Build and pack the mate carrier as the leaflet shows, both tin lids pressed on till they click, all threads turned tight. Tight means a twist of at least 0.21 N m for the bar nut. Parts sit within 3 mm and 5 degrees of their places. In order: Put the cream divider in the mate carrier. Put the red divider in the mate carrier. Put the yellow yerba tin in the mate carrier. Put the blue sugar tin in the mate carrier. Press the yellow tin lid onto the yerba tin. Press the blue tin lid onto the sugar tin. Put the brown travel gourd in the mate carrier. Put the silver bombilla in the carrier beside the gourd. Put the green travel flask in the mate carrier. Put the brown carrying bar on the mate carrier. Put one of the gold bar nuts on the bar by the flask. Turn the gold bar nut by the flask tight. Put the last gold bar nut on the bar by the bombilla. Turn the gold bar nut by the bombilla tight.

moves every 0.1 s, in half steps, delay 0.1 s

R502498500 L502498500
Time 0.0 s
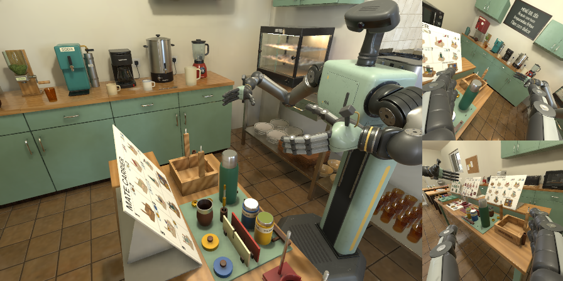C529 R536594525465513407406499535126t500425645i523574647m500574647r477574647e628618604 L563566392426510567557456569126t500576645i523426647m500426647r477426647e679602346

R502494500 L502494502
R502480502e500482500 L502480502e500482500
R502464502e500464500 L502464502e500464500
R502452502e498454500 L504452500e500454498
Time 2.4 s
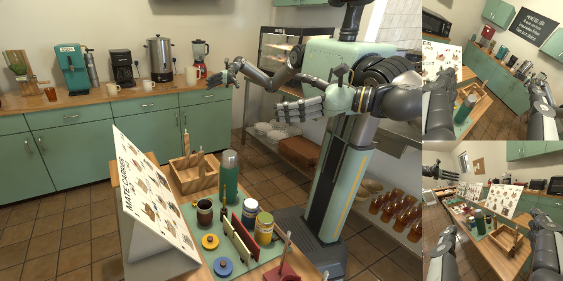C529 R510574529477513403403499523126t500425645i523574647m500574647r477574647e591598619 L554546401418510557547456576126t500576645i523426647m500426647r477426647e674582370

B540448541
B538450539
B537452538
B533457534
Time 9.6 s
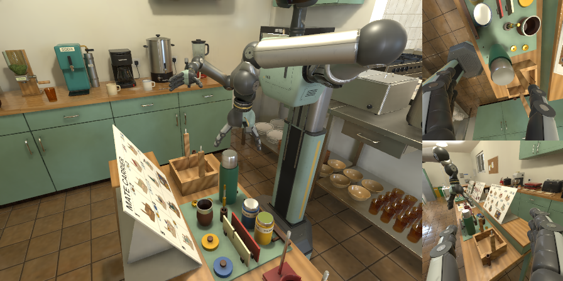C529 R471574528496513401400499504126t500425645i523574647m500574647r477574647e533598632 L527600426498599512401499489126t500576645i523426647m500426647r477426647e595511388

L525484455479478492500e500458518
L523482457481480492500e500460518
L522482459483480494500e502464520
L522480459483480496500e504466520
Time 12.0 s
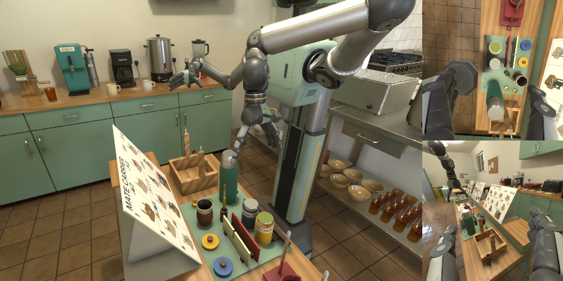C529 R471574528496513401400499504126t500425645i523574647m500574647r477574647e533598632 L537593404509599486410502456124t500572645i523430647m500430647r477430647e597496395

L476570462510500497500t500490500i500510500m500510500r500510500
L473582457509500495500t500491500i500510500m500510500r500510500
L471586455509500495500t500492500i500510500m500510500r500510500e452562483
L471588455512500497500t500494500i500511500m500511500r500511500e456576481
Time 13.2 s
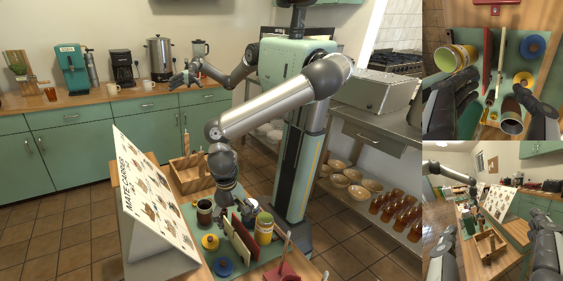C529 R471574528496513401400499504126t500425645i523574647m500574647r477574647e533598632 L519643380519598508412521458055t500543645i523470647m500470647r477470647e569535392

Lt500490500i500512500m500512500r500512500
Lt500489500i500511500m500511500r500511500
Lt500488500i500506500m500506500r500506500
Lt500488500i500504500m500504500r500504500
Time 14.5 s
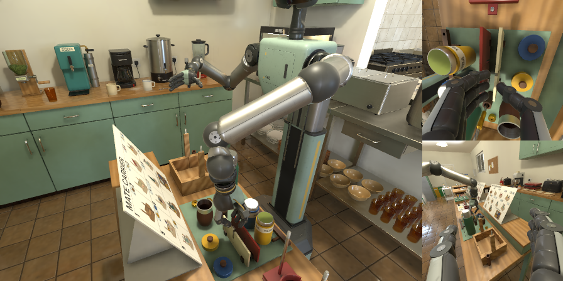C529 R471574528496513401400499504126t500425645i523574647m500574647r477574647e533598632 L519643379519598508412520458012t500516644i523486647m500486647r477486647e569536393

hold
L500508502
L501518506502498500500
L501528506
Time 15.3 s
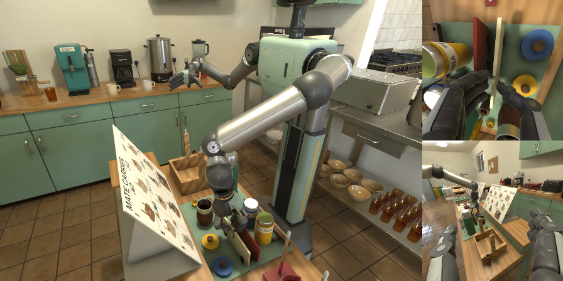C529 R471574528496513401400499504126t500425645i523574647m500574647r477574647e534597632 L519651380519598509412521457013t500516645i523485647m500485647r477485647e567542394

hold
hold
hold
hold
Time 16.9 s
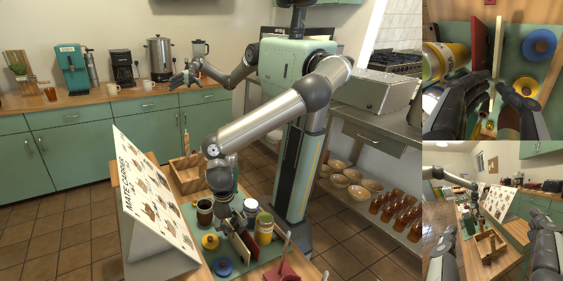C529 R471574528496513401400499504126t500425645i523574647m500574647r477574647e533598632 L519652380520598509412521457008t500514645i523488647m500488647r477488647e567543394

Lt500496501i500506500m500506500r500506500
Lt500501500i500506500m500506500r500506500
Lt500495498i500502499m500503499r500503499
Lt500485492i500506496m500506496r500506496
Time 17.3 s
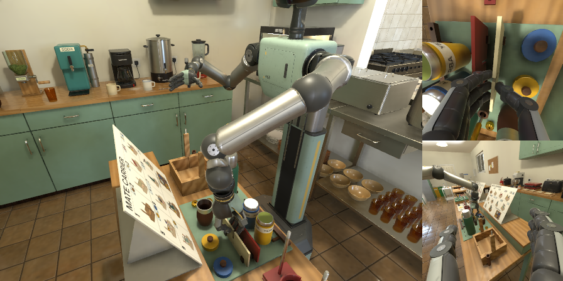C529 R471574528496513401400499504126t500425645i523574647m500574647r477574647e533598632 L519652380519598509412521457003t500514646i523493647m500493647r477493647e567543394

Lt500476487i500509495m500509495r500509495
Lt500475486i500511494m500511494r500511494
Li500512494m500512494r500512494
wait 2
R504516496498498500500 L502480500
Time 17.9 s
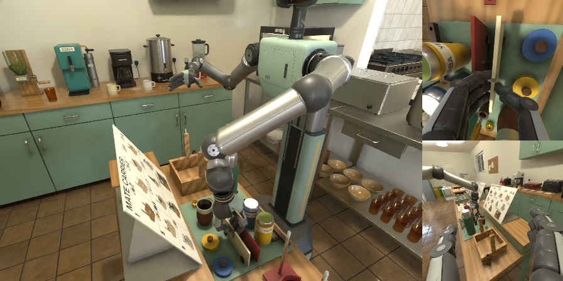C529 R471574528496513401400499504126t500425645i523574647m500574647r477574647e533598632 L519652380519598509412521457000t500510644i523493646m500493646r477493646e567543394

R505536487496498500500 L502460502
R508560481494498499500 L500440504
R514582478492498499500 L497424506
R518596482492500499500 L485410514
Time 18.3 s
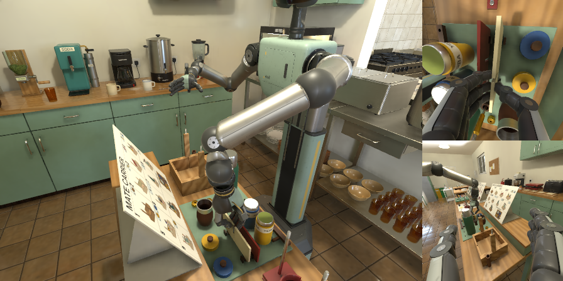C529 R471581525498510401400499502126t500425645i523574647m500574647r477574647e536601631 L518645380519598509412521457000t500510644i523493646m500493646r477493646e568538393

R523602485492502499500 L474402521500500502500
R527600489 L459408533498500504500e479446525
R533602492496504500500 L447414544496500504500e466446536
R536594498498506500500 L442424555496502504500e459452543
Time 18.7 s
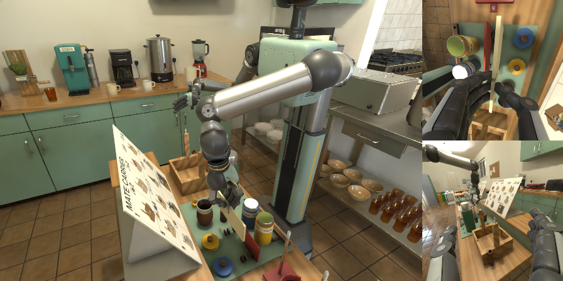C529 R476605522497504400400500503126t500425645i523574647m500574647r477574647e549609627 L511623386517598508412519457000t500510644i523493646m500493646r477493646e566524396

R534584502500506500500 L440432561498500504500e461454547
R528562503 L448438570498500504500e467460544
R520540502500502500500 L453442580497500506500e473456543
R512518501 L459448587497500506500e478458541
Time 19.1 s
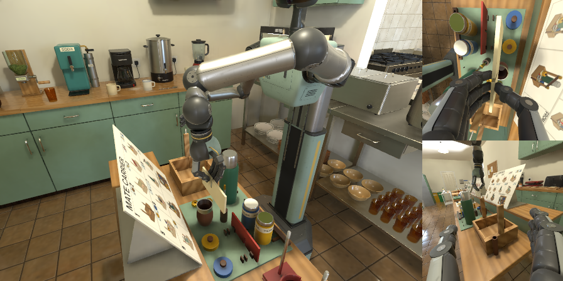C529 R482621522494503400400500506126t500425645i523574647m500574647r477574647e556611626 L500610398514599506411515457000t500510644i523493646m500493646r477493646e561517403

R506504501 L466452592499500506500e480466538
L470454594499500506500e482472536
L472454596499500506500e481464544
R502498500 L472454596499500506500e479464549
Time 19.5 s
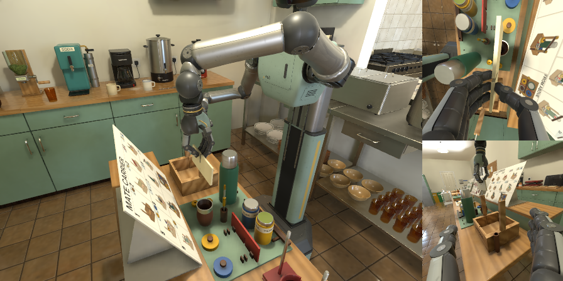C529 R483623522493503400400500507126t500425645i523574647m500574647r477574647e557611626 L490598420509600503410509457000t500510644i523493646m500493646r477493646e557506414

L473454598499500506500
L477458599499500506500
L481464599497500506500e480470557
L490468604e484468558
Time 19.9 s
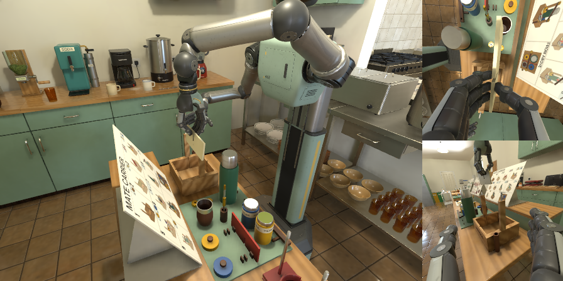C529 R483623522493503400400500507126t500425645i523574647m500574647r477574647e557611626 L484589441504600502410505457000t500510644i523493646m500493646r477493646e553500424

L502476606498500504500e485482546
L512488607499502506500e488492534
L519502600499502506500
L522532590499500506500
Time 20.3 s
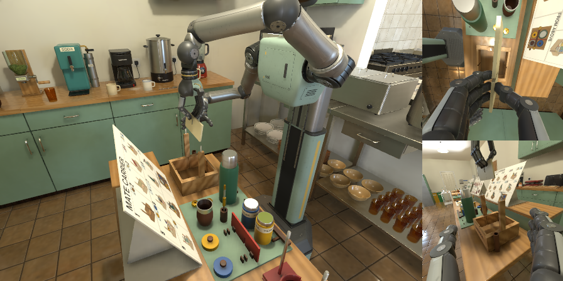C529 R483623522493503400400500507126t500425645i523574647m500574647r477574647e557611626 L484586464501600499409500457000t500510644i523493646m500493646r477493646e550496433

L520562574498500504500
L513588543
L506604517500500502500
L504608502
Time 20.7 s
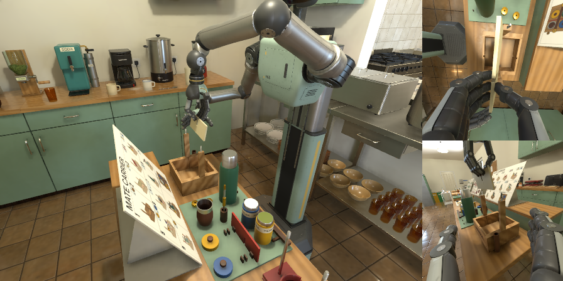C529 R483623522493503400400500507126t500425645i523574647m500574647r477574647e557611626 L487601478498600498410498457000t500510644i523493646m500493646r477493646e543506434

L504606498
L504604498
L502592498
L504570500
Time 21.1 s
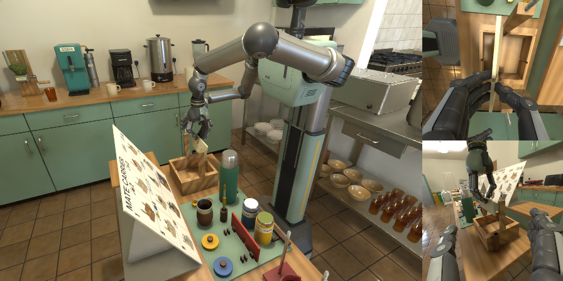C529 R483623522493503400400500507126t500425645i523574647m500574647r477574647e557611626 L487624478498600498410497457000t500510644i523493646m500493646r477493646e538520434

L504546500
L502522498
hold
hold
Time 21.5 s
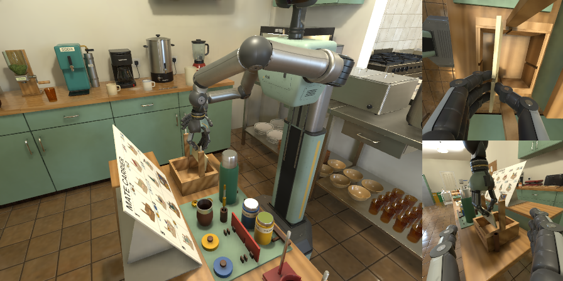C529 R483623522493503400400500507126t500425645i523574647m500574647r477574647e557611626 L487633478498600498410497457000t500510644i523493646m500493646r477493646e537524434

hold
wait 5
R504496498 L504498498
hold
hold
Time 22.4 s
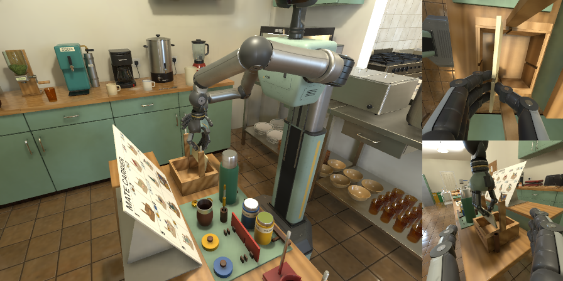C529 R483623522493503400400500507126t500425645i523574647m500574647r477574647e557611626 L487633477498600498410497457000t500510644i523493646m500493646r477493646e537524434

R504498500
hold
L502498498
L493500493498498502500
L485502488496498504500
L482506486496500504500
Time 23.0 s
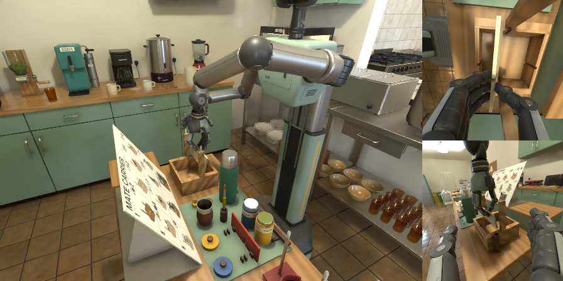C529 R484623522493503400400500507126t500425645i523574647m500574647r477574647e557611626 L485633476497600497410496457000t500510644i523493646m500493646r477493646e536524434

L485508490496500504500
L493504493
L500500496
L502498498
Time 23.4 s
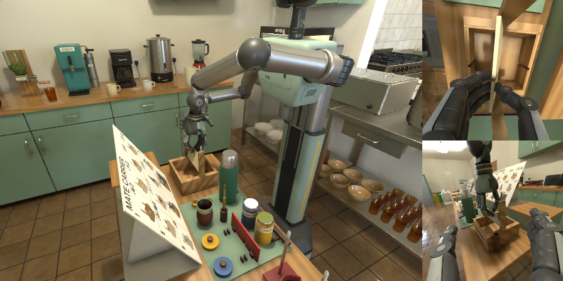C529 R484623522493503400400500507126t500425645i523574647m500574647r477574647e557611626 L482634475494600496410493457000t500510644i523493646m500493646r477493646e536525435

hold
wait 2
L504500500
L504502500
L504502500
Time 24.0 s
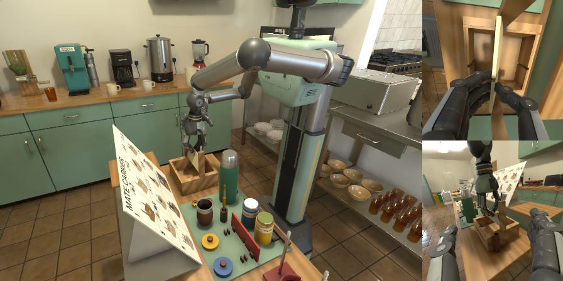C529 R484623522493503400400500507126t500425645i523574647m500574647r477574647e557611626 L482635475494600496410493457000t500510644i523493646m500493646r477493646e536526435

L502502500
L502504500
hold
L504500500
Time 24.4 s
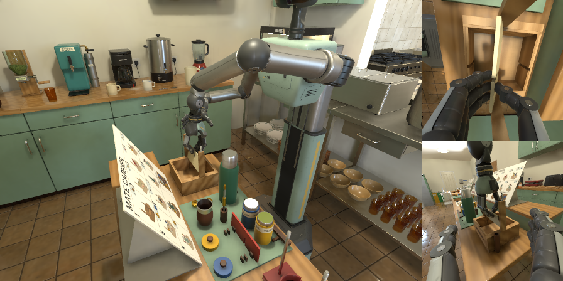C529 R484623522493503400400500507126t500425645i523574647m500574647r477574647e557611626 L482636475494600496410493457000t500510644i523493646m500493646r477493646e536526435

L506500499
L506500501
L506498501
L502498500502500496500
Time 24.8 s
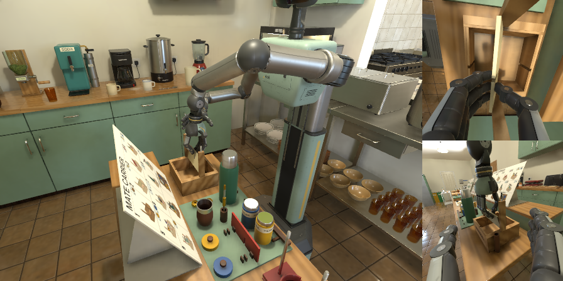C529 R484623522493503400400500507126t500425645i523574647m500574647r477574647e557611626 L483636475494600496410493457000t500510644i523493646m500493646r477493646e536526435

L496498496505500489500
L495500494507500487500
L495500492507500487500
L495500492506500485500
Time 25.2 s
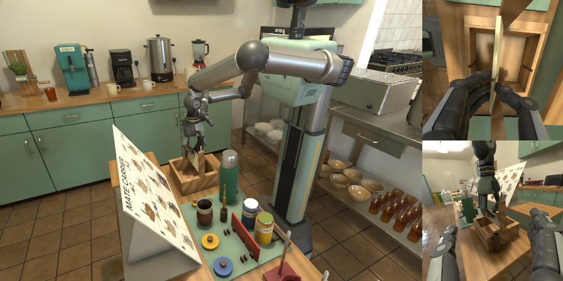C529 R484623522493503400400500507126t500425645i523574647m500574647r477574647e557611626 L482636474502600499410501457000t500510644i523493646m500493646r477493646e535528437

L493502495506500485500t500478488
L491504495506500485500
L493506495507500487500
L495508494505500489500
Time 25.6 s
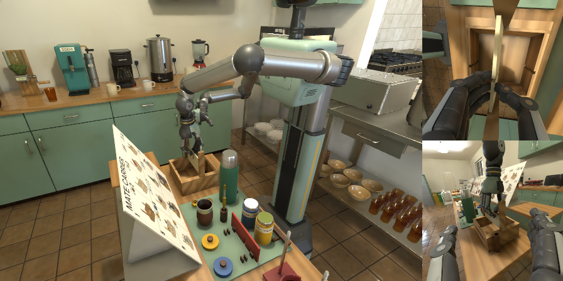C529 R484623522493503400400500507126t500425645i523574647m500574647r477574647e557611626 L480637474513599504411513457000t500511644i523493646m500493646r477493646e532532442

L497508494503500494500
L500508498
L504508500
L504510500
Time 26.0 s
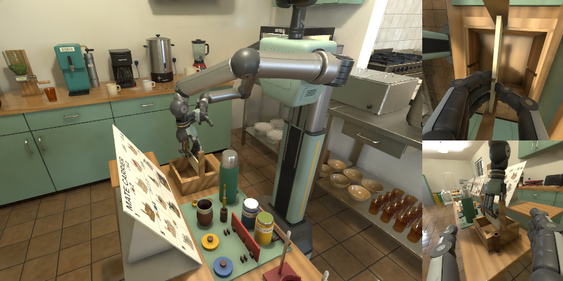C529 R484623522493503400400500507126t500425645i523574647m500574647r477574647e557611626 L479639473517598506411518457000t500511644i523493646m500493646r477493646e531534445

L504510498
L504510498
L502508498
L502508498
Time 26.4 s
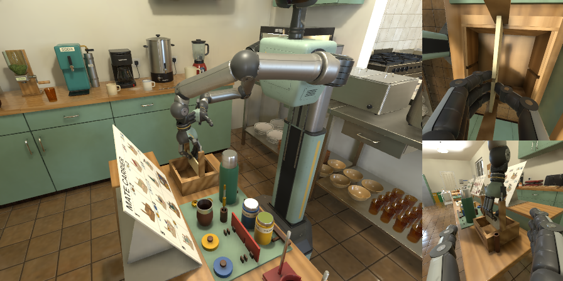C529 R484623522493503400400500507126t500425645i523574647m500574647r477574647e557611626 L479642473517598506411518457000t500511644i523493646m500493646r477493646e531536445

L504510498
L504510500
L504510500
L504510500
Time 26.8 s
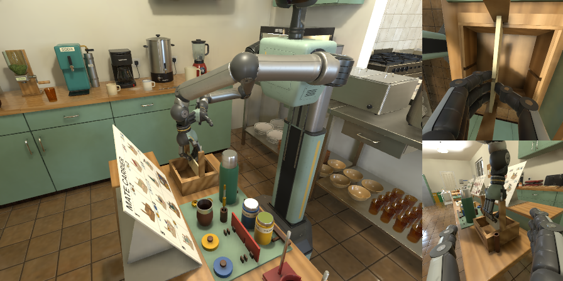C529 R484623522493503400400500507126t500425645i523574647m500574647r477574647e557611626 L479644473517598506411518457000t500511644i523493646m500493646r477493646e531538445

L504510498
L504510498
L504510498
L502510498
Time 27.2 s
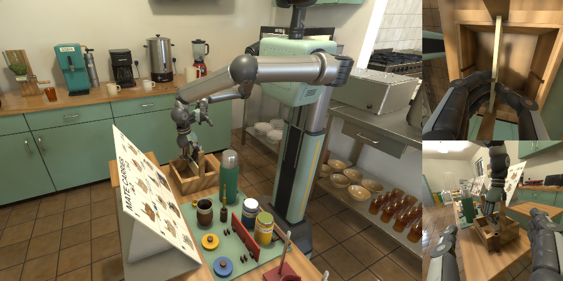C529 R484623522493503400400500507126t500425645i523574647m500574647r477574647e557611626 L479647473517598506411518457000t500511644i523493646m500493646r477493646e531539446

L502510500
L504510500
L504510498
L504510498
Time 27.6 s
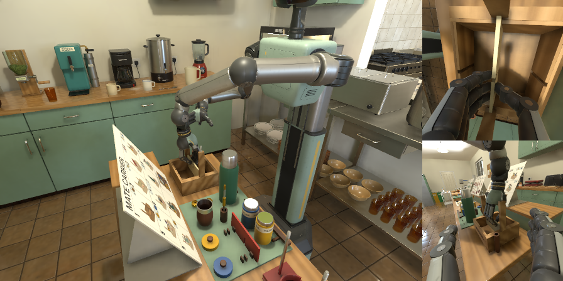C529 R484623522493503400400500507126t500425645i523574647m500574647r477574647e557611626 L479649473517598506411518457000t500510644i523493646m500493646r477493646e531541446

L504510500e498520504
L504510500
L504508498
L502504498
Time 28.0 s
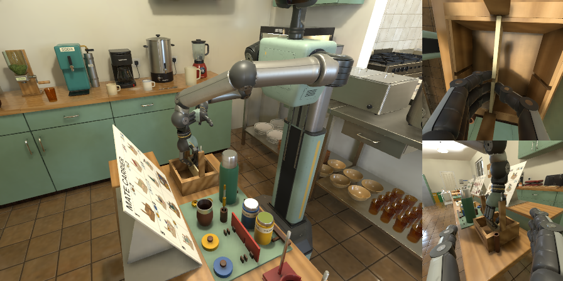C529 R484623522493503400400500507126t500425645i523574647m500574647r477574647e557611626 L479652473517598506411518457000t500510644i523493646m500493646r477493646e531544446

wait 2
Lt500483492i500509496m500509496r500509496
Lt500494498i500503499m500503499r500503499
Lt500501500i500499500m500499500r500499500
hold
Lt500501500
Li500500499m500499500r500500499
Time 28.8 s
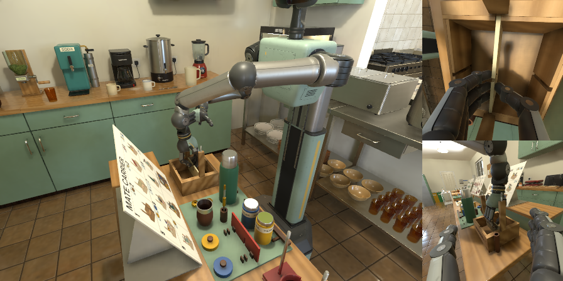C529 R484623522493503400400500507126t500425645i523574647m500574647r477574647e557611626 L479652473517598506411518457004t500513645i523490646m500490647r477491646e531544447

Lt500503500i500497500m500497500r500497500
Lt500504500i500496500m500496500r500496500
Lm500498500
Lt500502500i500497500m500497500r500497500
hold
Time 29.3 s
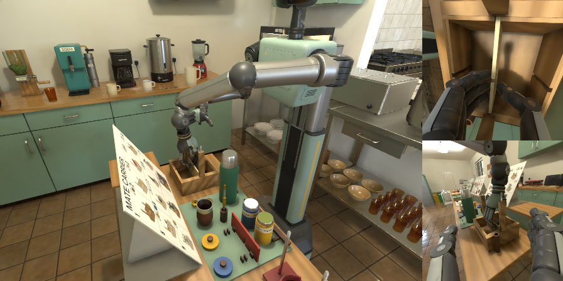C529 R484623522493503400400500507126t500425645i523574647m500574647r477574647e557611626 L479652473517598506411518457012t500516645i523486646m500487647r477486646e531544447

hold
hold
L504480500t500501500i500498500m500498500r500498500
L502456498500498500500
L497428488500490500500t500501500
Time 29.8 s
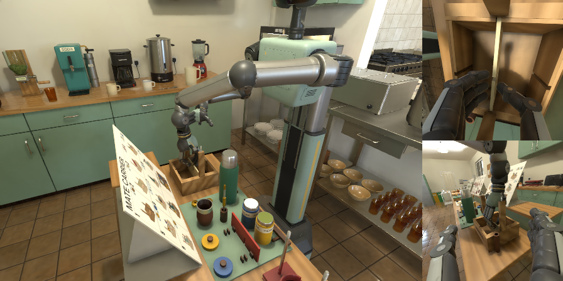C529 R484623522493503400400500507126t500425645i523574647m500574647r477574647e557611626 L479648473517598506412517457014t500517645i523484646m500485647r477485646e531541445

L493414475498480500500
L483416452496464500500
L474428430494448499500
L466448415494434499500
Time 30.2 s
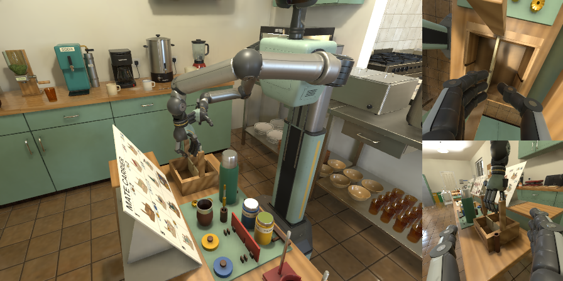C529 R484623522493503400400500507126t500425645i523574647m500574647r477574647e557611626 L475631463515599507426516435015t500517645i523484646m500484647r477484646e533533440

L468468411494430499500
L478480408494428499500e502508498
L490486407494426497500e503506490
L505492405494426497500e509510471
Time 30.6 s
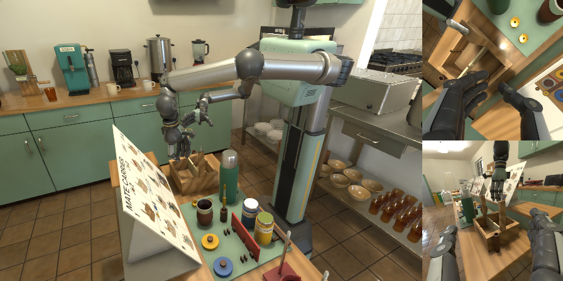C529 R483623522493503400400500507126t500425645i523574647m500574647r477574647e557611626 L469626444512599510471513405016t500517645i523484646m500484647r477484646e534534438

L520498407493428495500e513506456
L534502406495428494500e526502441
L544506407497426492500e531500432
L550510408497426492500e535510432
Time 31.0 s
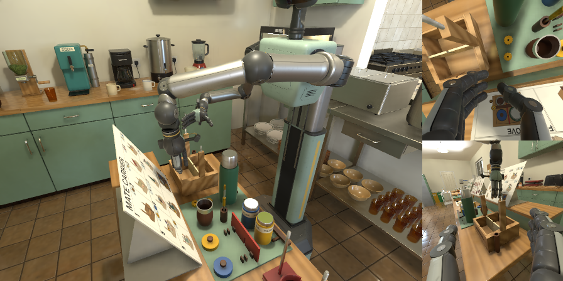C529 R484623522493503400400500507126t500425645i523574647m500574647r477574647e557611626 L474626424510599512525509404016t500517645i523484646m500484647r477484646e539534425

L552510408497428492500e537510435
L554512411497428492500e541510437
L555510415497428492500e543512439
L562514423499428492500e553510434
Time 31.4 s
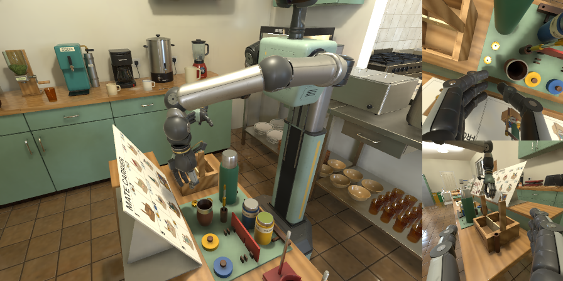C529 R484623522493503400400500507126t500425645i523574647m500574647r477574647e557611626 L485629404509598515572504431016t500517645i523484646m500484647r477484646e549536410

L571518430501426494500e567504432
L578522443501426494500
L583526454503426494500
L591530468505428493500
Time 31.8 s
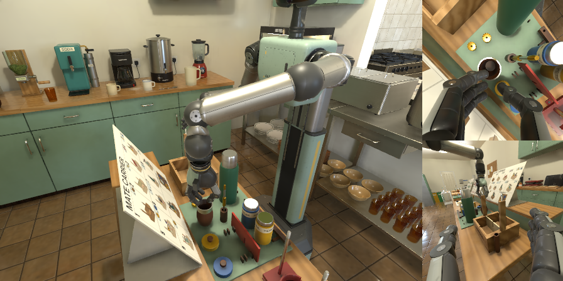C529 R484623522493503400400500507126t500425645i523574647m500574647r477574647e557610626 L501634392504598520598500479016t500517645i523484646m500484647r477484646e567538394

L594530475505428493500
L595530481506430495500
L589528484506436495500
L567520486504450498500
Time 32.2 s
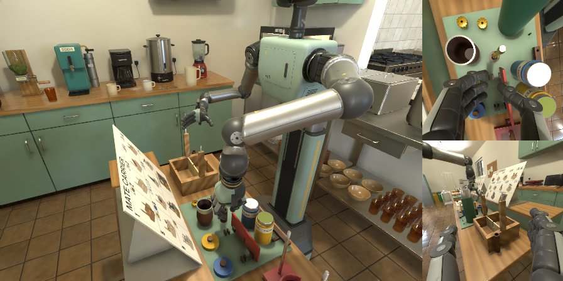C529 R484623522493503400400500507126t500425645i523574647m500574647r477574647e557610626 L521641387497597523595496530016t500517645i523484646m500484647r477484646e592545382

L542512493502468498500
L520506498502484498500
L506502501
hold
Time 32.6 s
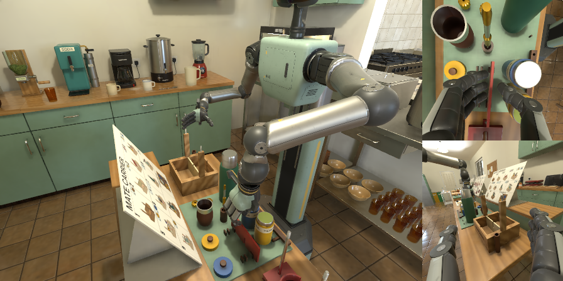C529 R484623522493503400400500507126t500425645i523574647m500574647r477574647e557611626 L526643386494597524590495544016t500517645i523484646m500484647r477484646e599546380

L502498502
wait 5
L500498502
L500498504
hold
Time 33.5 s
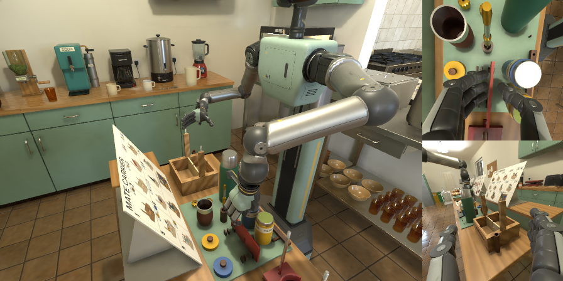C529 R484623522493503400400500507126t500425645i523574647m500574647r477574647e557611626 L526643386494597524590495544016t500517645i523484646m500484647r477484646e598546380

hold
hold
L500510500
L500522500e486502502
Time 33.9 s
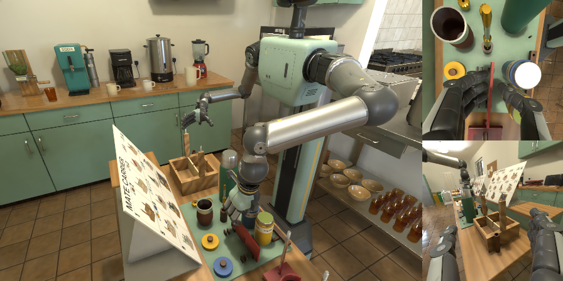C529 R484623522493503400400500507126t500425645i523574647m500574647r477574647e557611626 L526644386494597524590495544016t500517645i523484646m500484647r477484646e598547380

L500532502500502500500
L498532500
L502530500
L502522502
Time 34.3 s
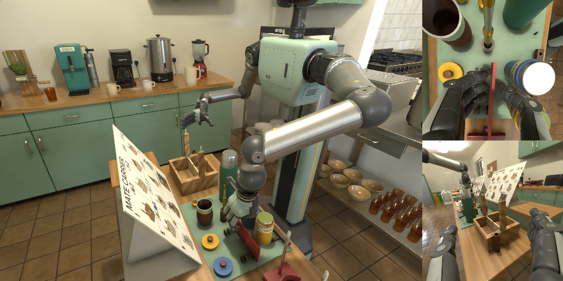C529 R484623522493503400400500507126t500425645i523574647m500574647r477574647e557611626 L525651386495597524590494543016t500517645i523484646m500484647r477484646e596549381

L504512502
hold
hold
L500498502
hold
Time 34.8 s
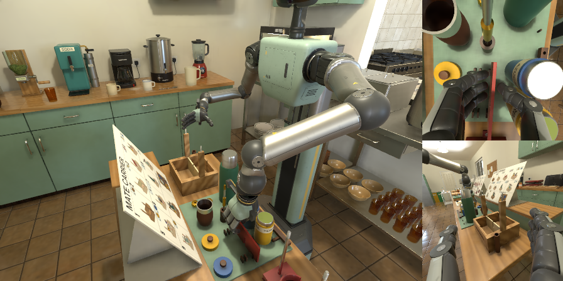C529 R484623522493503400400500507126t500425645i523574647m500574647r477574647e557611626 L525652386494597524590495543016t500517645i523484646m500484647r477484646e596550381

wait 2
Lt500497500i500503500m500503500r500503500
Lt500495500i500504500m500505500r500504500
Li500504500m500505500r500504500
Lt500495500i500505500m500505500r500504500
Lt500495500i500505500m500505500r500504500
